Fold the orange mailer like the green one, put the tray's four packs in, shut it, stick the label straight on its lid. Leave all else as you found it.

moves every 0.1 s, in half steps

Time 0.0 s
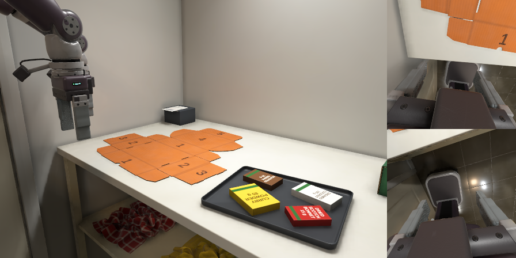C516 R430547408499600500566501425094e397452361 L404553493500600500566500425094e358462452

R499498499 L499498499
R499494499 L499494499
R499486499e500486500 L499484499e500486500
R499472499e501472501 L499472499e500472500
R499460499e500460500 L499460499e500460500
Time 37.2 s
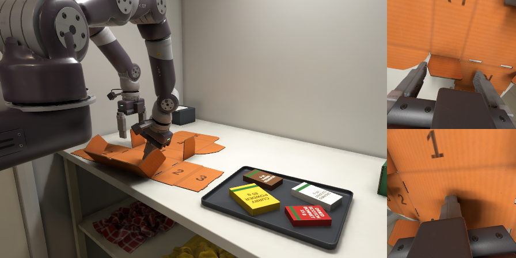C516 R459589473465591523578542453000e471473434 L442577510500600500446500416094e410472470

L472462458495500502500
L468456449486500508500
L463462442478500514500
L457480436474500516500
L455492435478500514500
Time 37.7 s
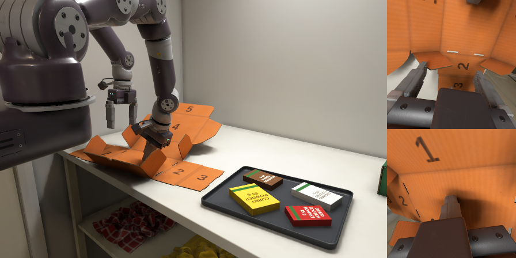C516 R459589473464591522578542453000e471473434 L434566498494599489447487416094e407460466

L454504433482500513500
L457514439485500511500
L462520447488500508500
L467524451
L477524469498500501500
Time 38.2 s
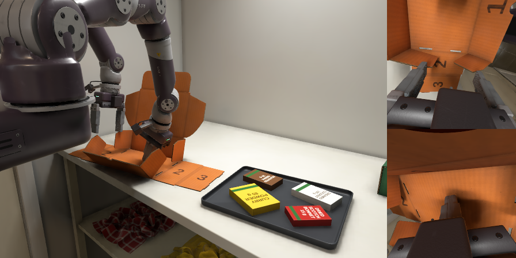C516 R459589473465591522578542453000e471473434 L425568484490598484447481417093e405455463

L490520487505500498500
L497514497505500498500
L500512500502500499500
L501512502500500500500
L502512505500500500495
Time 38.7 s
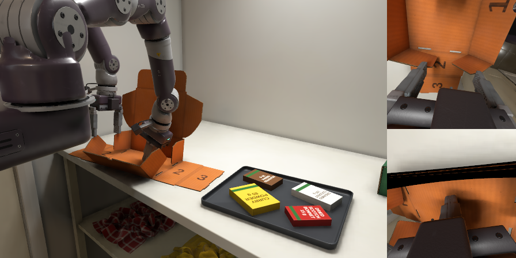C516 R459589473465591523578542453000e471473434 L425569484493599489446486417093e405454462

L507514510504500498500
L508516514505500496488
L510520517510500493500
L511520519516500491487
L510520517516500491500
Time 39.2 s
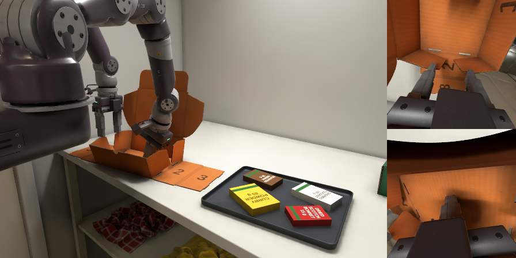C516 R459589473465591523578542453000e471473434 L427570488499600498446498416060e405454462

L508516512512500492496
hold
hold
L501514502498502501500
hold
hold
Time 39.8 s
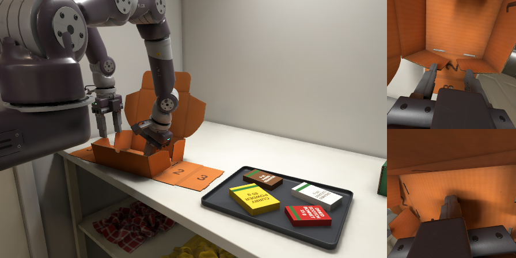C516 R459589473465591523578542453000e471473434 L428571489502600503446504416055e404453461

R496498500
R494480496
R498448492
R508418488498502501500
R525402478497502497500
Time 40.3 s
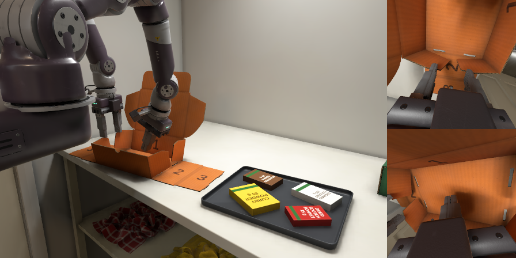C516 R460576470465591522577541452000e470463431 L428571489502600503446504416055e404453461

R546404466494500492500
R578434445487498482500
R602470425478500471500
R612488418475500465500
R614496417477500464500
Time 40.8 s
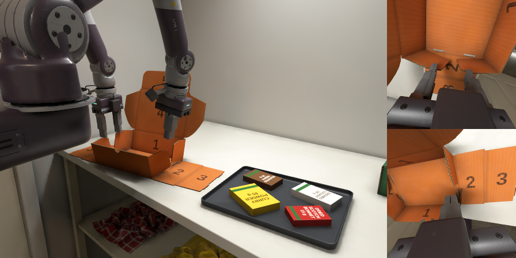C516 R480564455483598511583521449000e475447420 L428571489502600503446504416055e404453461

R611512421481500469500
R606532425485500476500
R599556433489500485500
R592574442
R578580454
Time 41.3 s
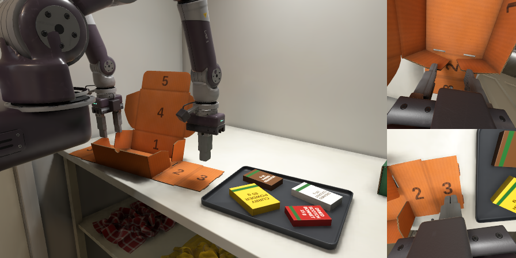C516 R508577436499600501585501448000e489454415 L428571489502600503446504416055e404453461

R562576463
R536564477
R512550492
R502536499
R500522500
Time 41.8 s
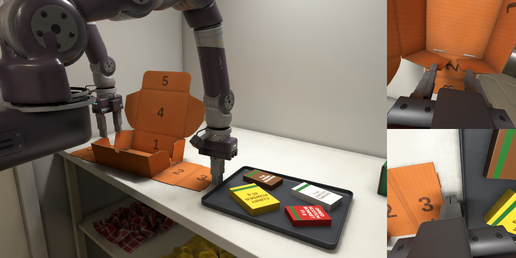C516 R515590432499600500585501448000e498468415 L428571489502600503446504416055e404453461

R501512502
hold
hold
R496508502
R493506503
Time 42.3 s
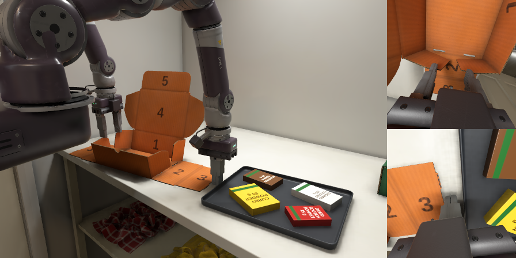C516 R515590432500600500585500448000e498468415 L428571489502600503446504416055e404453461

R489504505
R487502506500502500500
R489498505
R492492506
R494482505
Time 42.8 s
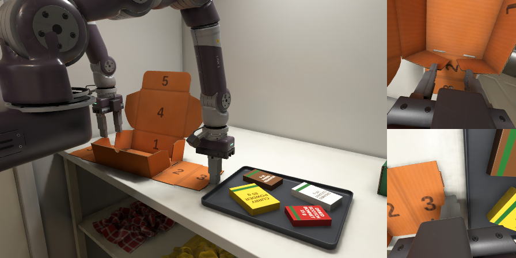C516 R513589433500600500585500447000e497467416 L428571489502600503446504416055e404453461

R494472505
R494468505
R492462506
R486454508
R480448514
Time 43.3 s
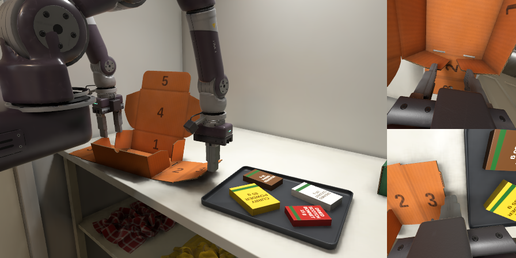C516 R511579434500600500585500447000e494459414 L428571489502600503446504416055e404453461

R468448521
R458458528
R451486531501500502500
R451514531505500506500
R457534526512500521500
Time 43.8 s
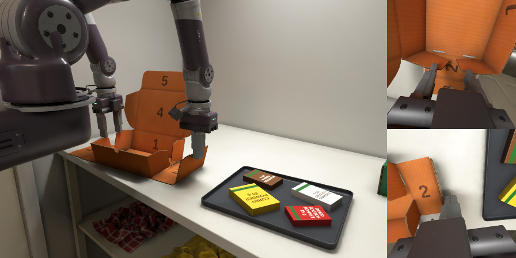C516 R500575440497600502585504447000e486453417 L428571489502600503446504416055e404453461

R466536522518500529500
R474514521518500525500
R473492519513500518500
R470474520508500514500
R472460520507500510508
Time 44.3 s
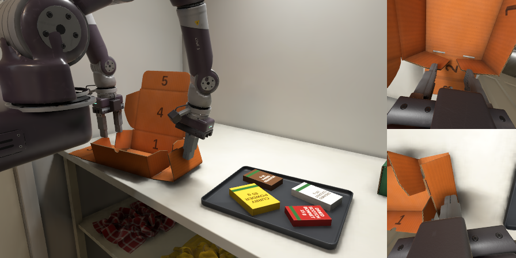C516 R493575445479597513582524449000e489456416 L428571489502600503446504416055e404453461

R472460520507500510500
R473468517508500514522
R476476515508500514500
R480484514507500510516
R485490511505500506500
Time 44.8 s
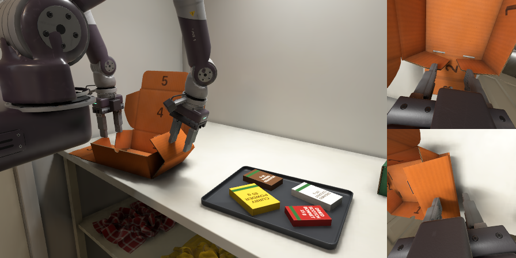C516 R487568449470593519579535451043e487452415 L428571489502600503446504416055e404453461

R490494507504500505507
hold
hold
hold
R493498508498500501500 L497518499497498503500
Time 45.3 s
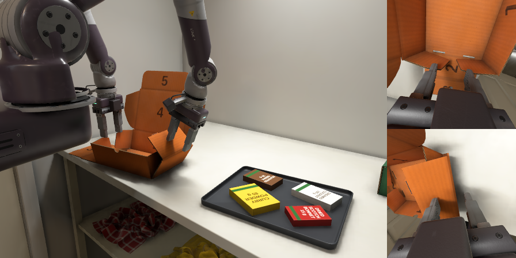C516 R487568449468593520579537451050e487452414 L428571489502600503446504416055e404453461

R484496514498500501505 L497520497495496504495
R473502523 L494522496492496506500
R464510527500502500506 L494522496488498508491
R460518527 L494526496484500509500
R461522526498500496509 L496524495483500510490
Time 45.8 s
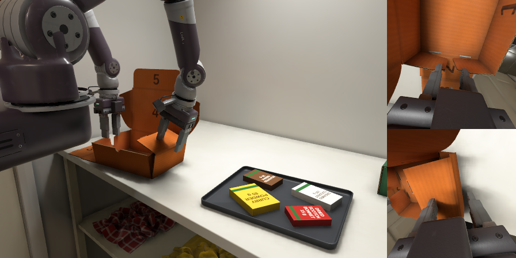C516 R479570455469593520579537450070e482453419 L428573488497600495447494416027e405456462

R470522520495500494500 L497524497488498508500
R480518514493500490500
R490510507
R495504502
hold
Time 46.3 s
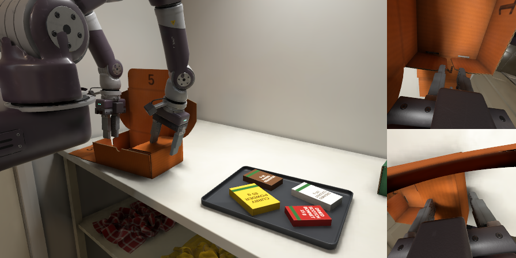C516 R475573458473595517580531449070e477455423 L428573488495599491448490416025e406458464

R500502500500500500497
hold
hold
hold
hold
R496502502498500496500
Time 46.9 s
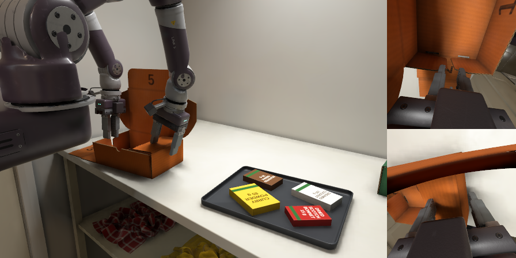C516 R475573458473595517580531449067e478455423 L428573488495599491448490415025e406458464

R493504503497500493494
R492512502492500488500
R492518502487500482487
R498524496481500473500
R506528495480500470488
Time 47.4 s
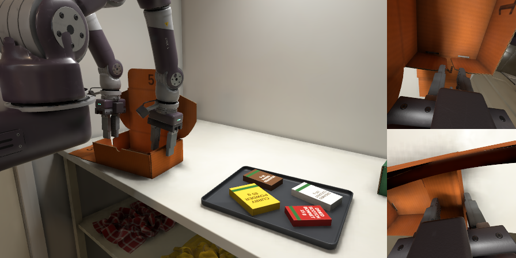C516 R474577457489599506584512447040e471456427 L428573488495599491448490415025e406458464

R507534497487500475500
R504536500493500484495
R504536498495500489496 L497514499
R501536497495500494497
R504518494495500494500
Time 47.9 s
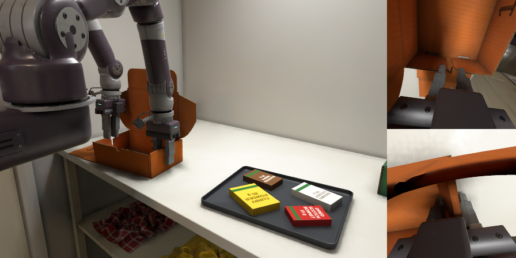C516 R476585457501600499585499447032e467463432 L428573488495599491448490415025e406458464

R509502491494500492485
R512496492496500491500
R514496492495500489490
R510496493494500492490
R506496495495500494490
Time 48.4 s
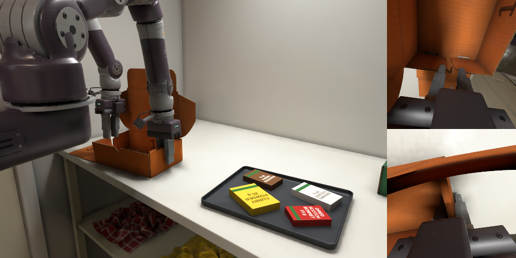C516 R477584456505600497585495447016e467463432 L427573488495599491448490415025e406458464

R505498498496500495492
R504498498498500496492
R502498499498500496493
R502500499498500496493
R502500499498500496493
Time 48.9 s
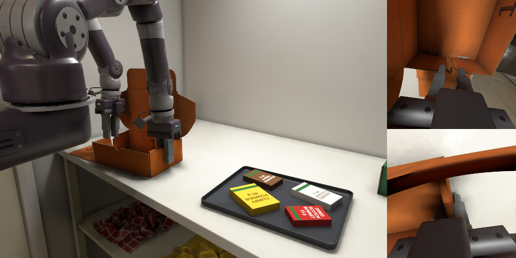C516 R477584456505600497585494447014e467462432 L427573488495599491448490415026e406458464

hold
hold
R504502498496500495505
R505508498
R505512498
R505514498
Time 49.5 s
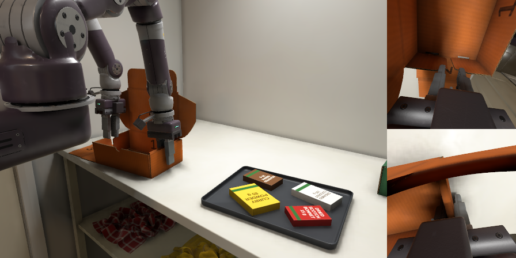C516 R478585456506600496585493447015e467463433 L428573488495599491448490415025e406458464

R505520498
R505524498498500496505
R505524498
R505522498497500497505
R505520496
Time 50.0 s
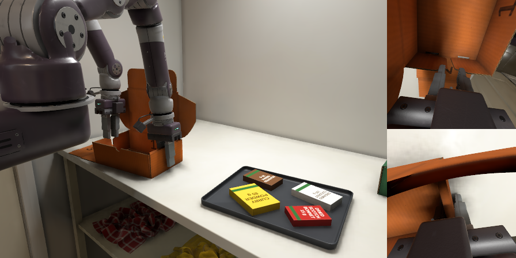C516 R478587456507600497585493447017e467465433 L427573488495599491448490415025e406458464

R503518497
hold
R503514497
hold
hold
L504506494
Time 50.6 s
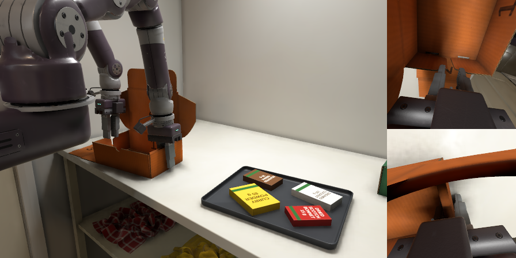C516 R478588456506600497585493448016e467466433 L427573488495599491448490415025e406458464

L507496492
L497482499501488502500
L481468511504472500497
L464466523510452498500
L452472529512436497490
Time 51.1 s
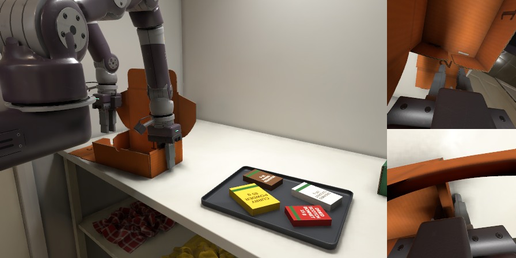C516 R478588456506600497585493448016e467466433 L424568490497600494466493406024e402453463

L447482533510426498500
L443490535509424500494
L443502535507424501500
L443512535504424500500
L441518536503422501500
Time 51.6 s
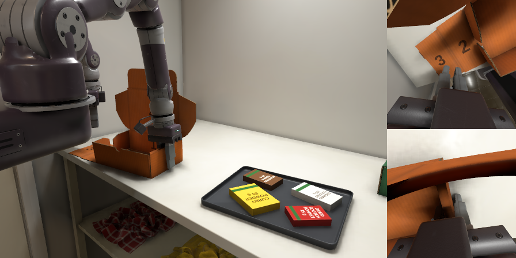C516 R478588456506600497585493448016e467466433 L409567500501600500535500406010e391450467

L443522535501424502496
L441534536501424502500
L442546533501430502495
L455564527500452500500
L471578518500476500500
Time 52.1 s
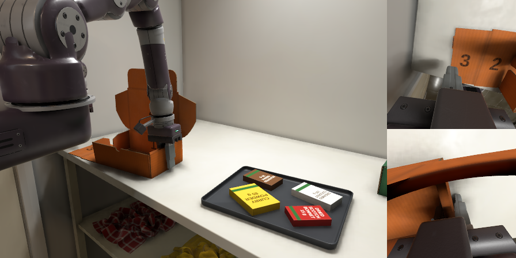C516 R478588456506600497585493448016e467466433 L394578509501600499583499445000e383460476

L485570507503492501500
L495550502
L500532500
L502520499
L501508497500500500500
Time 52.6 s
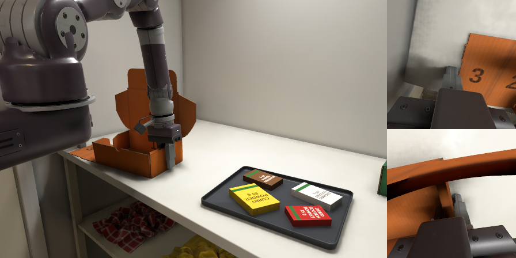C516 R478588456506600497585493448016e467466433 L391590511500600500585500448000e383470480

hold
hold
L505506496
L509504496
L513502494
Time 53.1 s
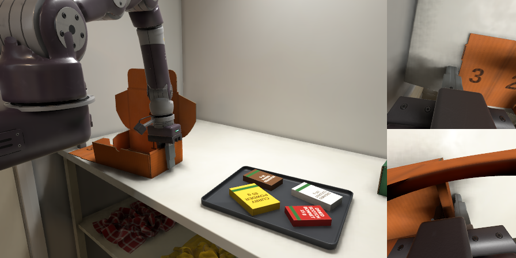C516 R478588456506600497585493448016e467466433 L392590511500600500586500448000e383470480

L516498493
L513494494
L506486495
L506474493
L507464492
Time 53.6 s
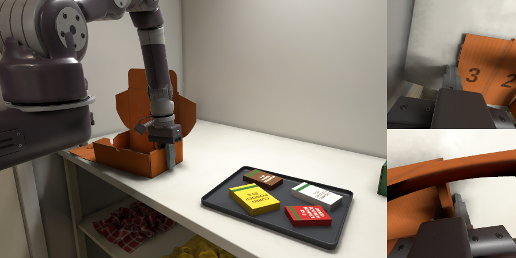C516 R478588456506600497585493447016e467466433 L394587510500600500586500448000e384468479

L509458491
L513454490
L524448485
L534446478
L546464470
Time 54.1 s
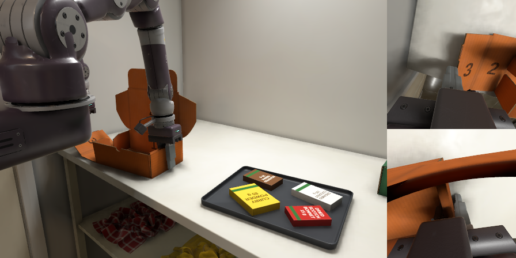C516 R478588456506600496585493447016e467466433 L398575507500600501585500448000e386457474

L552488465
L547514468492500488500
L539530474485500476500
L531528481483500473500
L527512483485500476500
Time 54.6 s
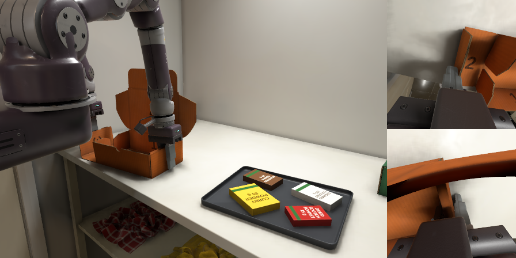C516 R478588456506600497585493447016e467466433 L409578501512599492584485449000e389460474

L529484482490500483500
L530464480494500487510
L530456480494500487507
L530462480492500486516
L526474484492500486500
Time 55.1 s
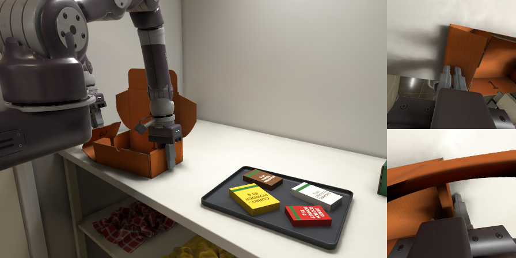C516 R478588456506600497585493447016e467466433 L416570496525596485581470450023e388456471

L520482486492500488520
L516490491494500492500
L510494493498500495507
hold
L501498497499500498500
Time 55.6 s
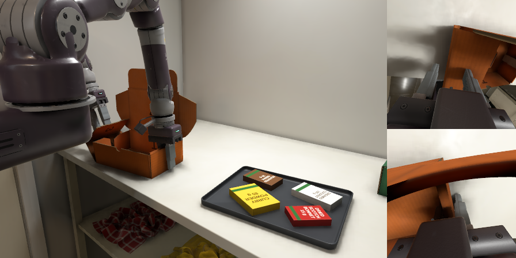C516 R478588456506600497585493447016e467466433 L420568494532593481579463451050e387455471

hold
hold
L505496496
L511494491500502500506
L521500484
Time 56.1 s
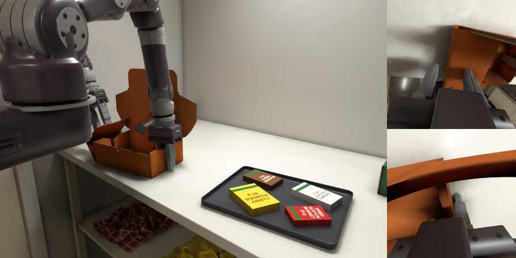C516 R478588456506600497585493447016e467466433 L420567494532593480579462451050e388455470

L531510477500500500505
L535518475501500502500
L536522477502500505509
L530522480506500508500
L523522483508502514492
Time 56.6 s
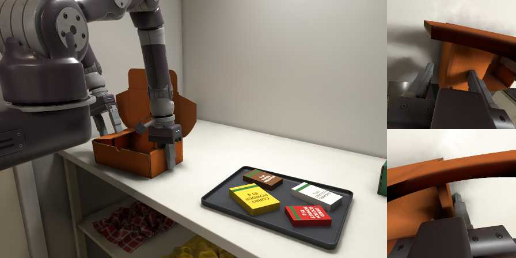C516 R478588456506600497585493447016e467466433 L430572488529594482580466450070e395457468

L514524487512502521500
L507526492515500524485
L499526498517500527500
L493526503517500527488
L495528504514500520500
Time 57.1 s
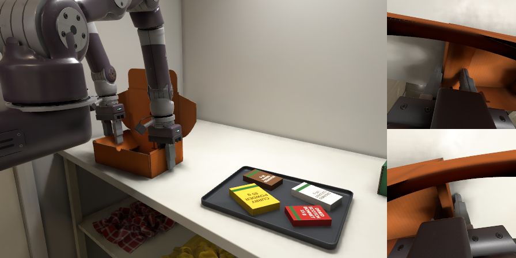C516 R478588456506600497585493447016e467466433 L431578486507600495584491447035e406459464

L495530502510500513500
L495532502506500508500
L495528502503500507497
L493514503504500509500
L489500505507500510486
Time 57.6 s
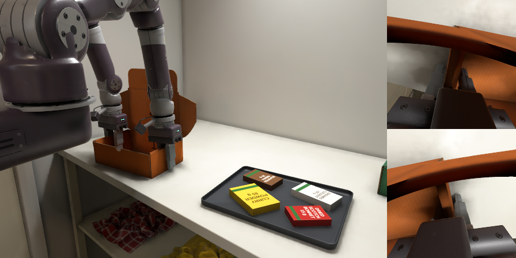C516 R478588456506600497585493447016e467466433 L430585487498600501585502447033e411465464

L487494506506500508500
L487494506505500506490
L491494504504500505490
L496494502503500503492
L496494502502500504493
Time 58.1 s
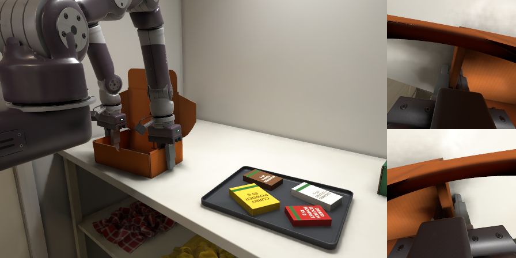C516 R478588456506600497585493448016e467466433 L428584488495600503585506447014e410464464

L496496502502500504493
L496496500501502502493
hold
hold
hold
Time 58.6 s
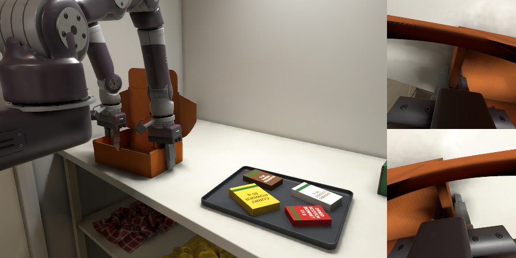C516 R478588456506600497585493447016e467466433 L429584488496600503585505447014e410464464

L496500500502500504505
L496504500
L495508502
L496510502
L496514502
